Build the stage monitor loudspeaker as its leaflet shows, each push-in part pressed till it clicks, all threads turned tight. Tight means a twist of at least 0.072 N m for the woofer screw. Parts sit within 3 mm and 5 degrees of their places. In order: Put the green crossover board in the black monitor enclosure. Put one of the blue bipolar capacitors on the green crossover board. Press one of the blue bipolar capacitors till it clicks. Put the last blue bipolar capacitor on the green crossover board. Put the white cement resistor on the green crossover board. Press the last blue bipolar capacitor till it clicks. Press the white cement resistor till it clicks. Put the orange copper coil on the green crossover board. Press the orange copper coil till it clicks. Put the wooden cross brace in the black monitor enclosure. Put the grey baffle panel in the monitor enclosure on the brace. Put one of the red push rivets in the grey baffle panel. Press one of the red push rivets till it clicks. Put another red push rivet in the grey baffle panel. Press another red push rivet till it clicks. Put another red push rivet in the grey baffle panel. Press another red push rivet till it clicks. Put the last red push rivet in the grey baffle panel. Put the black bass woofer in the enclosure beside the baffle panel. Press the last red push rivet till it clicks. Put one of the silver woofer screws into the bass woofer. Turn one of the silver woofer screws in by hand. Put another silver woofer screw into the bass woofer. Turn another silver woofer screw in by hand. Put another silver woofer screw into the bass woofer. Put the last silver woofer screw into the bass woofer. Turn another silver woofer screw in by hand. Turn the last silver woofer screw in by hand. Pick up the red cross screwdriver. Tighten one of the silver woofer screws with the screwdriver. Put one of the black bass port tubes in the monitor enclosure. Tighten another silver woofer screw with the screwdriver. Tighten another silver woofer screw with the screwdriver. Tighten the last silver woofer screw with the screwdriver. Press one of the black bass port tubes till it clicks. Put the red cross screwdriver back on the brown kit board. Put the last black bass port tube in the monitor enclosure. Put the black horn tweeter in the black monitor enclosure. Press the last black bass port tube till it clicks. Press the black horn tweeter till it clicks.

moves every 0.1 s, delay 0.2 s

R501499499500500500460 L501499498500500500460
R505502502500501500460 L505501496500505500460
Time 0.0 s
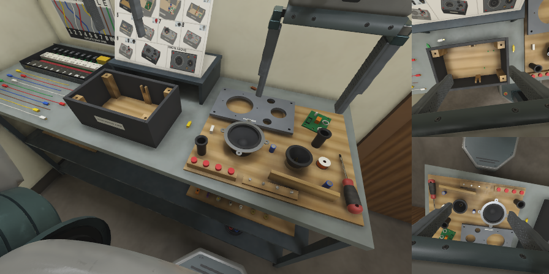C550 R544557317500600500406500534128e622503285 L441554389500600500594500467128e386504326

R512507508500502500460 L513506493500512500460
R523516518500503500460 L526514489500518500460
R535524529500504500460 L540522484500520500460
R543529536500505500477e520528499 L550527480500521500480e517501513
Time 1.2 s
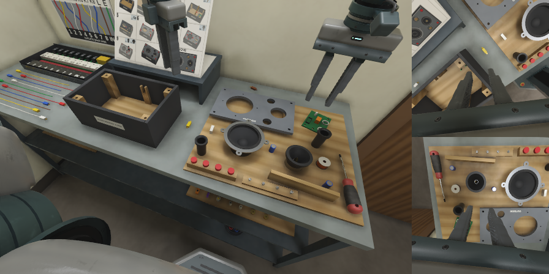C550 R576580346500600499412500548036e634522285 L478576375499600500559500419036e400505337

R546531540501506500500 L552530477500521499500e544507521
R546531540501506499500 L546526480500521500500e542509519
R545531540501506499500 L536520484500521499500e533510515
R544533539502506499500 L523512490500517499500e521508509
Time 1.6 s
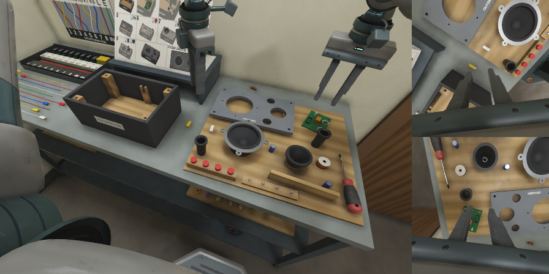C550 R592591360499600499416500554036e635530287 L497587367499600500536500407036e414507344

R540535537502506499500 L510505494
R531535528501506499500
R517533516501505499500
R506524506
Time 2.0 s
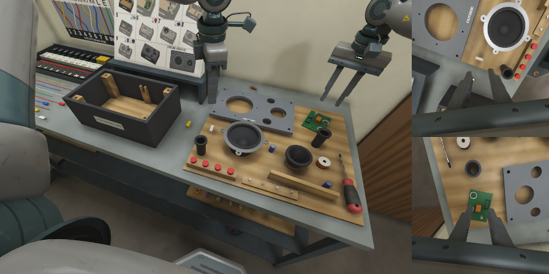C550 R607603374499600499420500560036e631537291 L505592364500600500518500402036e422508348

R501513501
L500499499
hold
hold
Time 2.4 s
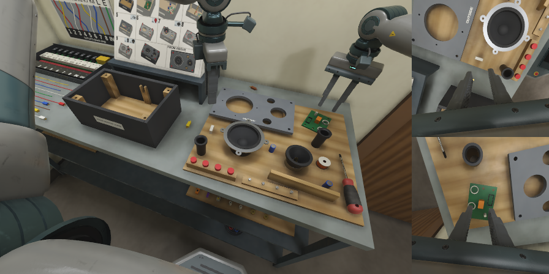C550 R610612377500600499422500563036e630543294 L505591364500600500518500402036e422508348

hold
hold
R499498499
R499497498 L499499498
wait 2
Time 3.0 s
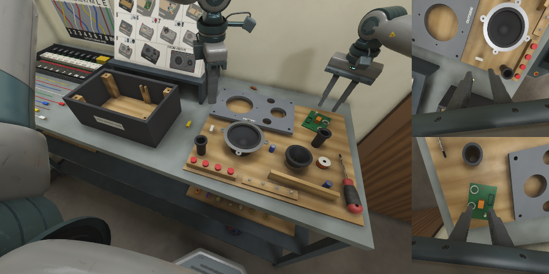C550 R610612377500600500422500563036e630543294 L505592364500600500518500402036e422509348

hold
R500500499
R499508500
R499518500
R499531500 L500499499
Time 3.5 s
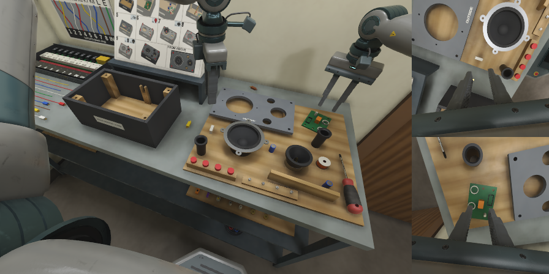C550 R610611377500600500422500563036e630543294 L505592364500600500518500402036e422509348

R499539500
R499537499
R499529499
R500516499
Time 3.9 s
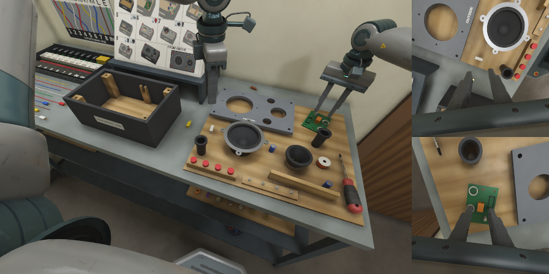C550 R610620377500600500422501563036e630548294 L505591364500600500518500402036e422509348

hold
hold
hold
R500499499500501500464
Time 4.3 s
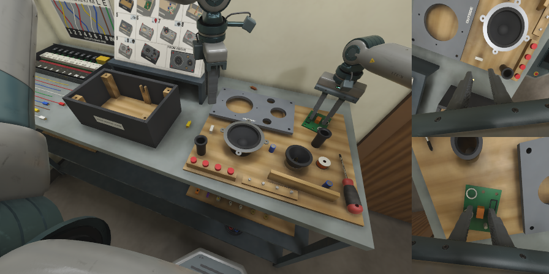C550 R610629377500600500422500563036e630552294 L505591364500600500518500402036e422508348

hold
hold
hold
hold
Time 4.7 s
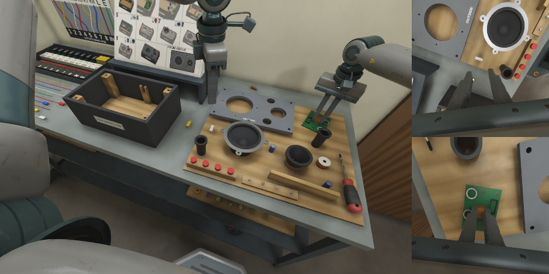C550 R610629377500600500423500563015e630552294 L505591364500600500518500402036e422508348

hold
R500488498500508500500 L508501495
R500477496500516500500 L518503491
R503460488501522500500 L533506484
R506449477500523500500 L545509479e547499508
R510442468500524501500 L554511475e556500507
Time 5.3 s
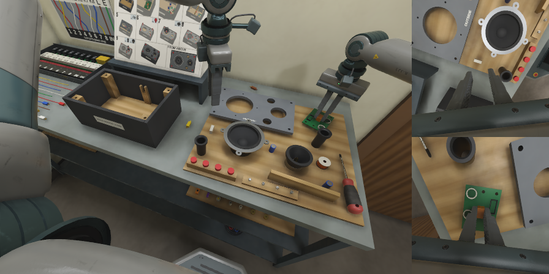C550 R610624377500600500430500572015e630550294 L508592362500600500518500402036e425508348

R510441464500524501500 L557512474e560501505
R510443463500524501500 L557513474e560504503
R510445464499523500500 L557512475e560506501
R507453469499523500500 L556512475e560509499
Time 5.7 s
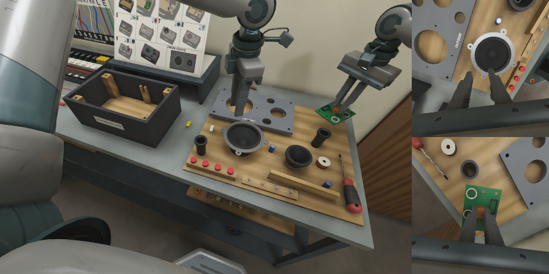C550 R613605366500600501454499589015e638540286 L527597354499600500518500402036e442508351

R505465477499526500500 L555513475e559510496
R502480487499539500500e502486492 L552517476e557513495
R501490494499553500500e499489498 L547522479e552516494
R499497498500563500500e497492500 L531525485e536518498
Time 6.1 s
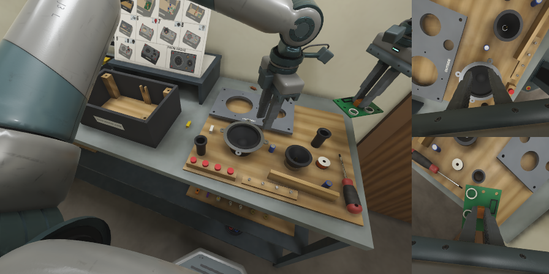C550 R616590357500600500483500599015e643532277 L547601346499600500518500402036e463510350

R499498500500563500500 L515524493e520517501
R498499499500545500500 L503516498e507513503
R498498499500523500500 Le502507502
L498502499
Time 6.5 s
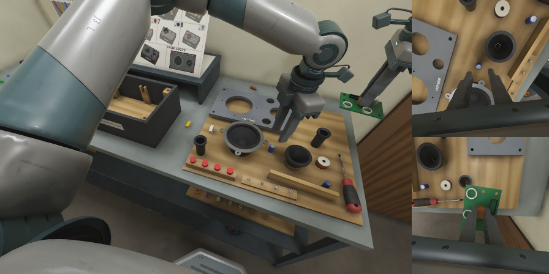C550 R616589356500600500545500589015e643528275 L557609341499600500518500402036e477515349

hold
hold
hold
hold
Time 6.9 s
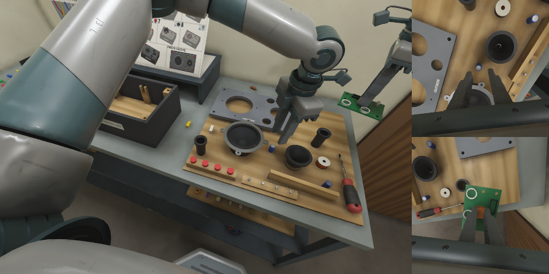C550 R616589356500600500562500578015e643527275 L558611341500600500518500402036e477516349

R498498500 L498498500
R497498500
hold
R498499499 L498499499
hold
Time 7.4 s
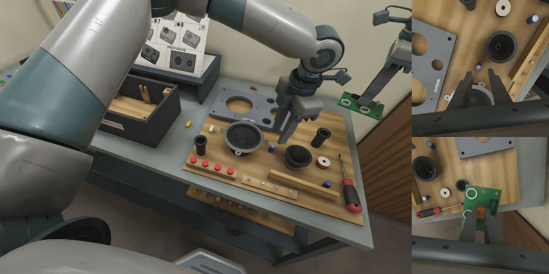C550 R616589356500600500562500578015e643527275 L557611341500600500518500402036e477516349

hold
hold
R498498499500524500500 L499508501
R498498499500547500500 L499518502
R499498500500564500500 L499530502
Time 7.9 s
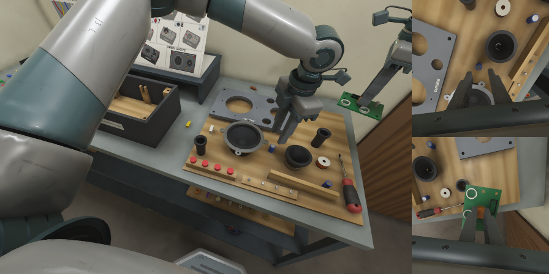C550 R616589356500600500563500578015e643527275 L557611341500600500518500402036e477516349

R499499500500567500500e497493501 L499536502e508523505
R499499500500567500500 L499535502e508521504
R498499499500564499500 L498528501
R498498499500545499500 L498516500
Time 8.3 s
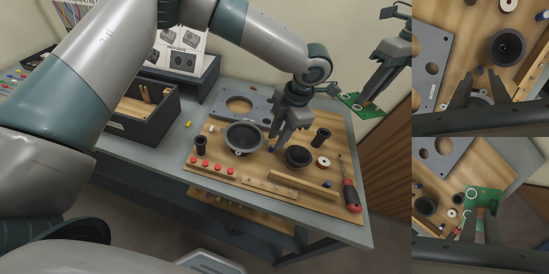C550 R616589356499600500599501515015e643526275 L557622342500600500518500402036e478521351

R498498499
hold
R499498499500501500500 L499499499
hold
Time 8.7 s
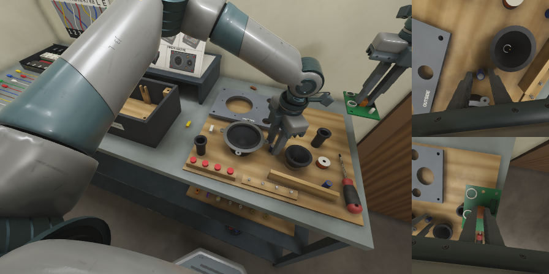C550 R616589356500600500594500466015e642523275 L557628343500600500518500402036e480525352

hold
hold
L499499499500500500464
hold
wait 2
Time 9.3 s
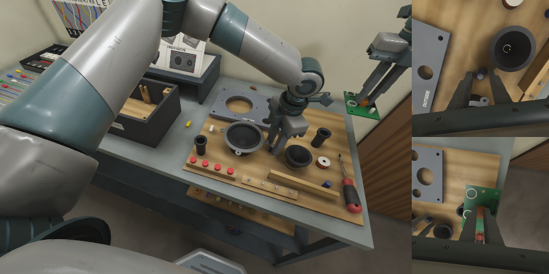C550 R616589356500600500594500466015e642523275 L557628342500600500518500402034e480525352

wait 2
L499490500
R497499499 L499478500
R489499501500501500500 L498460500
R478499503 L495448500e489473495
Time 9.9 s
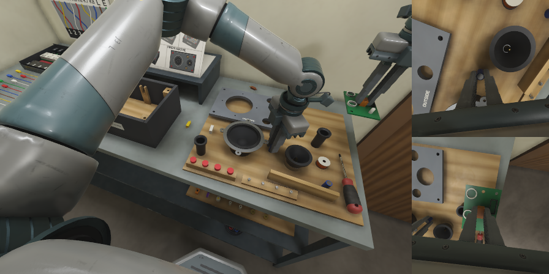C550 R616589356500600500594500466015e642523275 L557627342500600500518500402016e480525352

R460498506500502500500 L485443503500499500500e479468495
R446498509500503500500 L473447507e469470497
R437498511500503500500 L458460512499498500500e455479502
R434498512500503500500 L446474516e447487505
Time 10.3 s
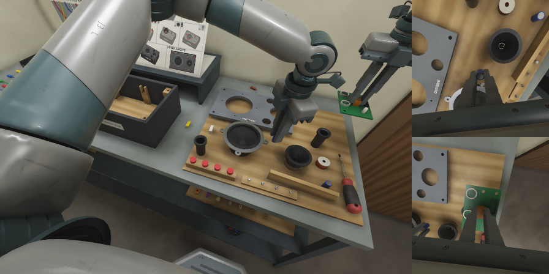C550 R610589357500600500594500465015e640523278 L556612343500600501518501402016e475516350

R434499512501503500500 L440484518499498500500e442493506
R434499511501503500500 L438488518e441496504
R435499510500503500500 L438489518500498501500e440497501
R435498510500503500500 L438490517
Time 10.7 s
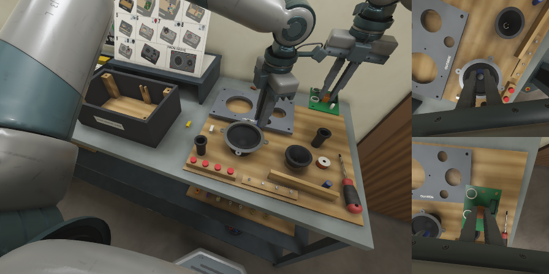C550 R588589361500600500592500461015e630520287 L540600348501600500520500402016e457509351

R435499511500503500500 L438490518500498501500
R435499511500504501500 L439490518
R435499511500504501500 L439489518e442504491
R435499511 L439489517500499501500e443504488
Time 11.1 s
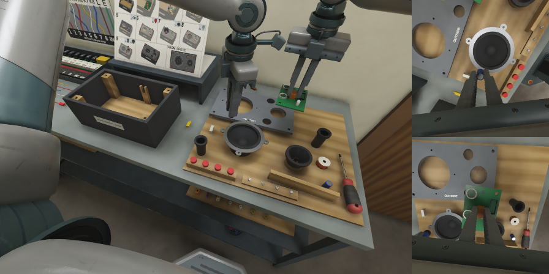C550 R565589365500600500591499458015e617518297 L518597354500600500522500403016e435508350

R436499511501503500500 L439489517501498501500e445505485
R439499510501503500500 L439490517e446508484
R449499508501503500500 L440490518500498500500e448510482
R463498505 L440489518e451511481
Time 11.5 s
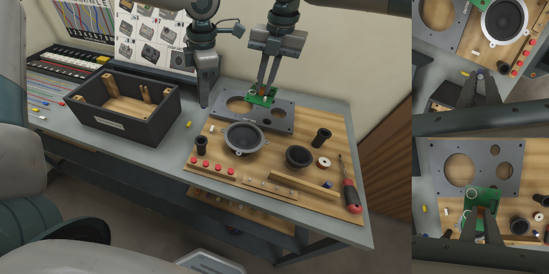C550 R542589369500600499589500454015e600518306 L496594361500600500524500403016e414510346

R480499502 L441489517500498501500
L443489516
L453491513
L466493510
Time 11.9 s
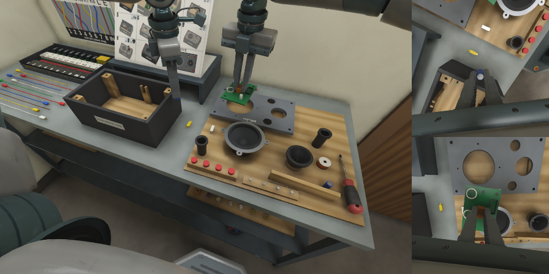C550 R528589372500600500588500452015e588518311 L475590367501600499526499403016e396513338

L481496505
hold
L499498500500499500500
hold
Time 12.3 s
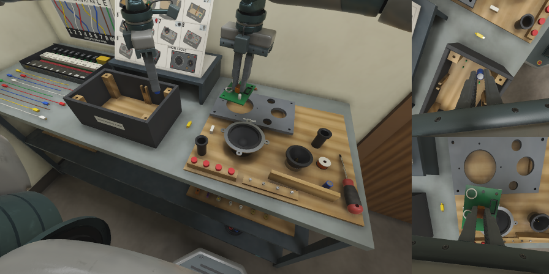C550 R527589372500600500588500452015e587518311 L461588372500600500527500404016e386517333

hold
hold
hold
L502499498
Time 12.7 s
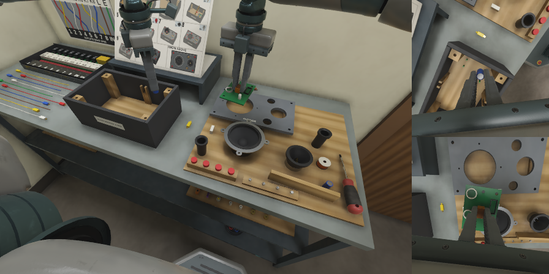C550 R527589372500600500588500452015e587518311 L461588372500600499527499404016e385517333

R502499498 L503499497
hold
hold
hold
hold
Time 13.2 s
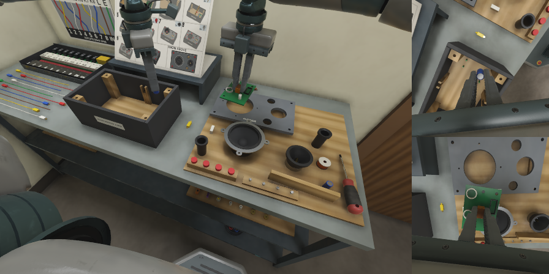C550 R527589372500600500588500452015e588518311 L461588372500600499528499404016e385517333

B500502501
B498509504
B494521510
R498498499 B490535516
B487547521
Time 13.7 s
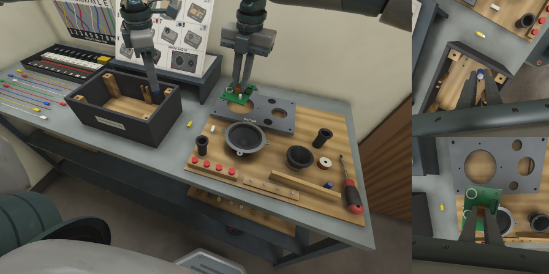C550 R527589372500600500588500452015e587518311 L461588372500600499527500404016e384517333

B485555524
B484558526
B484558526
B485554524
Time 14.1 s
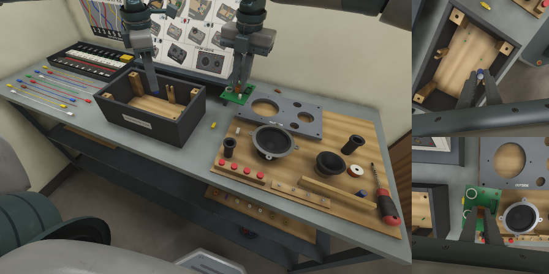C550 R527589372500600500588500452015e587518311 L461588371500600500527500404016e385517333

B487546521
B490535517
B494523511
R504499498500501501500 B498510505
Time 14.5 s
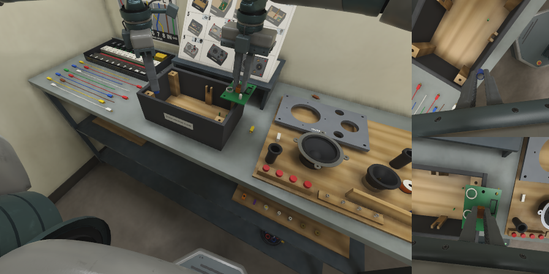C550 R528589372500600500588500452015e589518311 L462588371501600499527499404016e387517333

hold
hold
hold
hold
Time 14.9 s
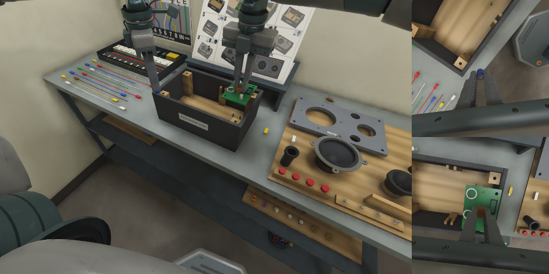C550 R529589372500600500587500451015e589518311 L462588372500600499527499404016e387517333

hold
hold
hold
hold
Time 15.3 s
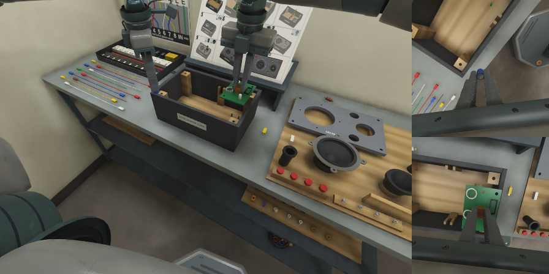C550 R527589372500600500587500451015e588518311 L461588372500600499527499404016e385517333

hold
hold
hold
R496497501
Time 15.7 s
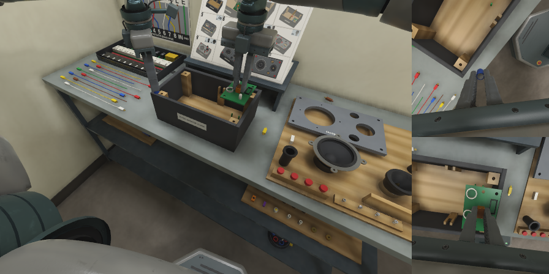C550 R528589372500600500587500451015e588518311 L461588372500600499527499404016e385517333

R491498503
R485504505
R483512506
R488516505
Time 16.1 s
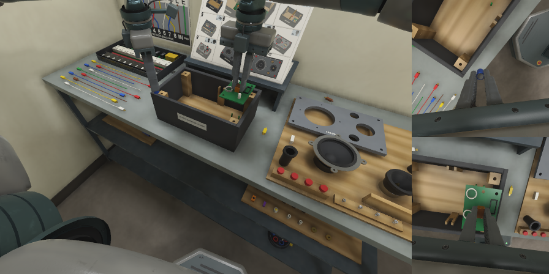C550 R526588372500600500587500451015e586518311 L461588372500600499527499404016e385517333

R494515502
R500510500
R501504498
hold
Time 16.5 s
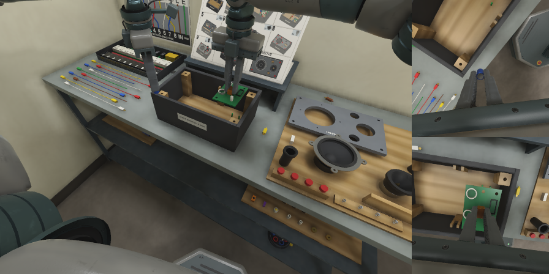C550 R522593374500600500587500451015e582522313 L461588372500600499527499404016e386517333

hold
hold
R501509499
R501521499
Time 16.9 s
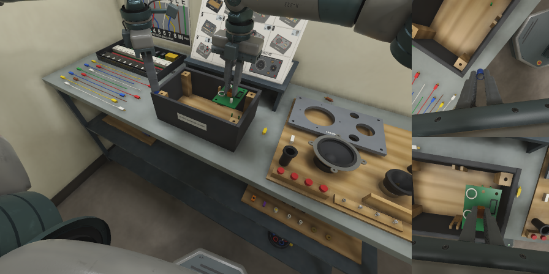C550 R522595374500600500587500451015e582522314 L461588372500600499527499404016e385517333

R501537499
R500546499
R500552498
R500552498
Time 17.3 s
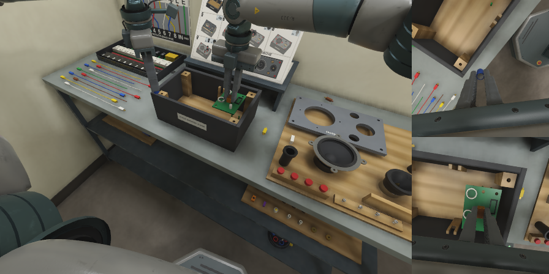C550 R522603375500600500587500451015e582526315 L461588372500600499527499404016e385517333

R501545498
R501535498
R500520498
R500508498
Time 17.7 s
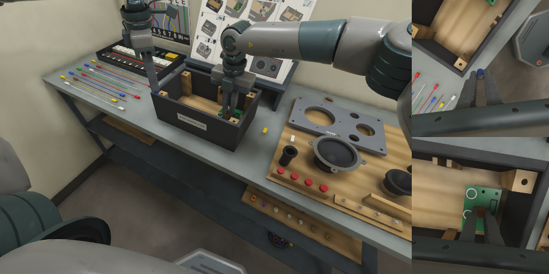C550 R522621374500600499587500451015e583536317 L461588372500600499527499404016e385517333

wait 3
R501499499
R501501499
R501503499
R501506499
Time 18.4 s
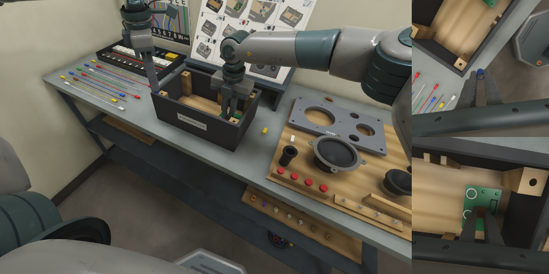C550 R522625374500600500587500451015e583539317 L461588372500600499527499404016e385517333

R500507499
R500507499
R500504499
hold
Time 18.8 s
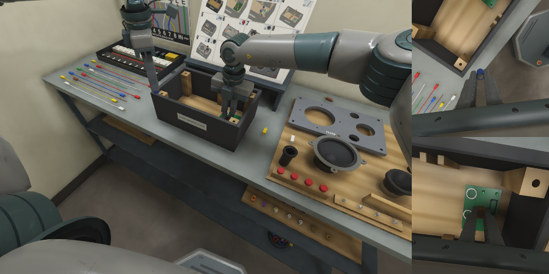C550 R522627374500600500587500451015e583540317 L461588372500600499527499404016e385517333

hold
hold
R501501499500500500511
hold
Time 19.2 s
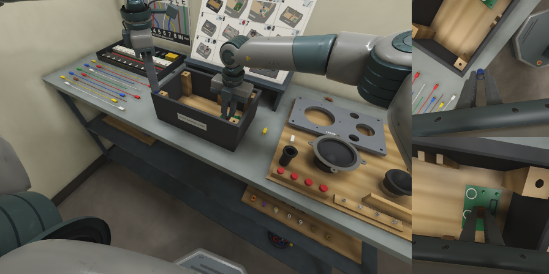C550 R522628375500600500587500451015e582541318 L461588372500600499527499404016e385517333

hold
hold
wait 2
R501491498
R501481498
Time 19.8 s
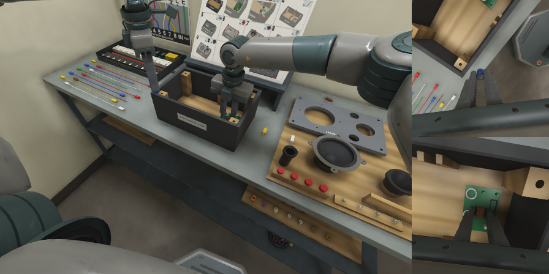C550 R522628375500600500587500451026e582541318 L461588372500600499527499404016e385517333

R500462499
R500449499
R501439498
R504438496500500500510 L502499499
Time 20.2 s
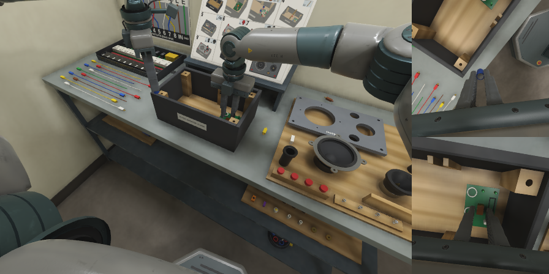C550 R522621375500600500587500451026e583538317 L461588371500600499527499404016e385517333

R513442490 L510499501500496500500
R525451483 L521498503500492500500
R538467474 L538497507500487500500
R548481469 L552497510500483500500
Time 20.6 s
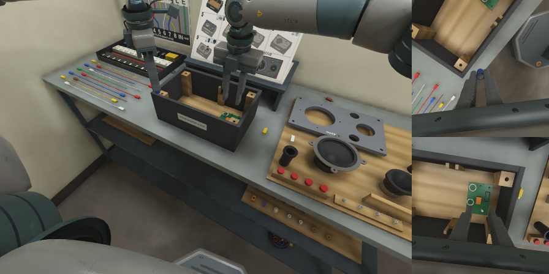C550 R524600373500600500587500451036e585526314 L463588372500600499530499405016e386517333

R552492465e553488475 L561498512501480500500e558483525
R553496464 L564498513501479500500e562484523
R552497463 L564497513501479500500e563486520
R552497463 L563497513501479500500e564491518
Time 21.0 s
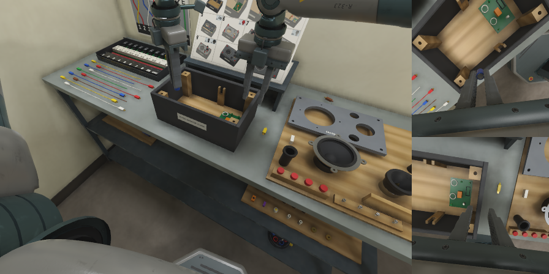C550 R540593363500600501587500451036e601519306 L480588376500600499549499413016e400513341

R552497464 L563497513501479499500e565493516
R553498464 L563499513501479499500e565496514
R552498464 L562502513501479499500e564500511
R550498465 L556508511501479500500e560506510
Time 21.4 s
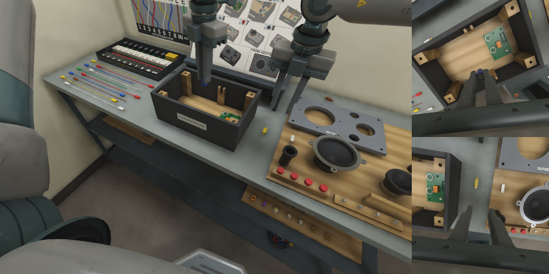C550 R558592351500600501587500451036e619517295 L502587381500600499570500428016e422508347

R541498471 L538516507501482500500e542510508
R530498479 L519520503501487499500e522510506
R515498488 L504516501500492499500
L498508500500497499500
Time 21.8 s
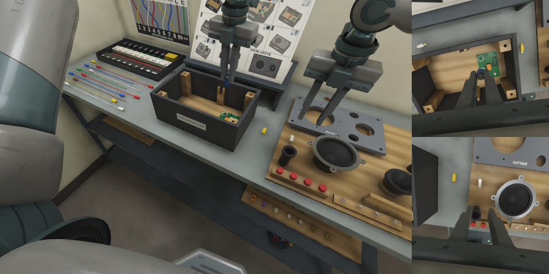C550 R574592340500600500587501451036e634517281 L520591386499600500585501447016e442508351

L498502499
hold
hold
hold
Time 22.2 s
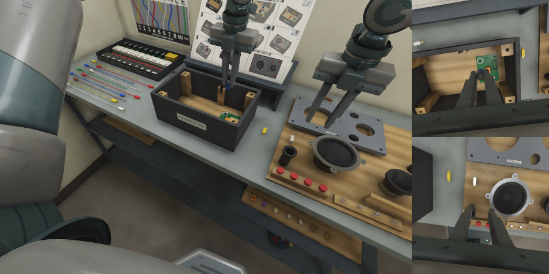C550 R577592338500600500587500451036e638517278 L520594386500600500587500451016e444510352

hold
L498499499
R499499500
hold
hold
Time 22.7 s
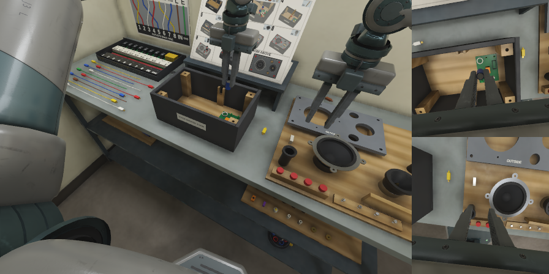C550 R577592338500600500587500451036e637517278 L520594386500600500587500451016e443510352

hold
L499509500
L499520501
R499500499 L499536501
